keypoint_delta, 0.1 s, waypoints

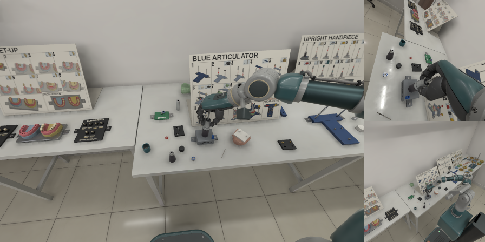R 95 406 349, -4 100 2, -90 -5 43, 16, tips 15 32 124, 24 62 125, 6 63 125, -10 42 56, -22 42 51. Base. Head -6 49. Camera 517, 0 75 66, 100 0 0

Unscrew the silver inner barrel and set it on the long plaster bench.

R501500505487499510508501477t501517495i498493498m500492497r500500500l501499501 B500501500 E504501
